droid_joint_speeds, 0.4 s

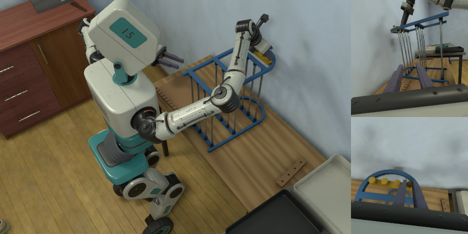R joints 121 29 -99 69 90 -80 42, 663 -202 1139, 57 -2 -82, -3 -100 0, 18. L joints 85 81 -123 109 27 46 38, 436 198 924, 43 -90 0, -90 -43 0, 40. Torso joints 292. Base. Camera -246 -1008 2189, 29 56 -78, 84 -54 -8

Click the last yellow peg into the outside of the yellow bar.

[0.05, 0.03, 0.03, 0.06, -0.02, 0.00, 0.03, 1.00, 0.00, 0.01, 0.00, 0.01, -0.01, 0.00, 0.00, 0.69, 0.000, 0.000, 0.000, 0.000]
